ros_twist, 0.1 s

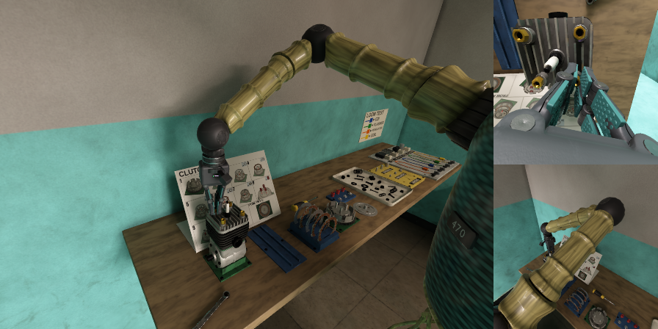R 681 -218 224, 0 0 -100, 85 52 0, 8. Base. Camera 453 347 642, 21 -89 -41, -97 -24 4

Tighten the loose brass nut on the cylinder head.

twist: {linear: {x: 0.000, y: 0.000, z: 0.000}, angular: {x: 0.00, y: 0.00, z: 0.00}}
gripper: {position: 0.000}
cmd_vel: {linear: {x: 0.000, y: 0.000}, angular: {z: 0.00}}
